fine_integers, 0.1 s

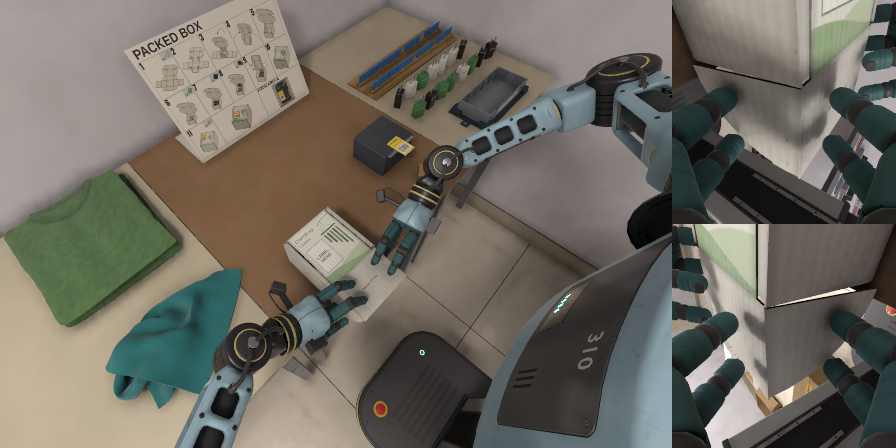R 344 -58 73, -12 81 -57, 8 -57 -82, 58, tips 18 -37 131, 19 37 131, -19 36 131, -19 -37 131. L 348 66 72, -17 -80 -57, -11 -56 82, 58, tips 19 37 131, 19 -37 131, -19 -37 131, -19 36 131. Base. Camera 242 188 654, 36 -36 -86, -73 -68 -2
34426,-5835,7258,-21751,-1612,841,5780,1846,-3684,13102,1857,3716,13142,-1857,3649,13077,-1857,-3704,13122,34846,6614,7173,21700,-2234,-1231,5813,1874,3683,13117,1857,-3750,13120,-1857,-3678,13106,-1857,3643,13111,0,0,0

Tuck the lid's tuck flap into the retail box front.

34236,-5385,6548,-21757,-1601,822,5832,1845,-3723,13104,1857,3783,13146,-1857,3720,13093,-1857,-3732,13122,34638,6208,6461,21708,-2215,-1201,5901,1874,3739,13100,1857,-3740,13093,-1857,-3715,13108,-1857,3679,13113,-4,19,-5
